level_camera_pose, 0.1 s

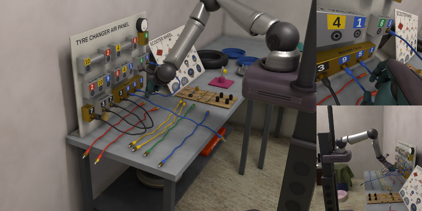R -52 701 1518, -38 91 14, 1 -15 99, 11, tips 18 29 106, 18 66 108, 7 44 74, -10 40 66, -21 39 60. Base. Camera 1616, 0 45 89, 100 -1 0
R487675629462591514501485599011t500500500i500500500m500500500r500500500l500500500 B500500500

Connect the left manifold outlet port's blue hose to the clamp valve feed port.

R492674627467594506481487597011t500499500m500500499
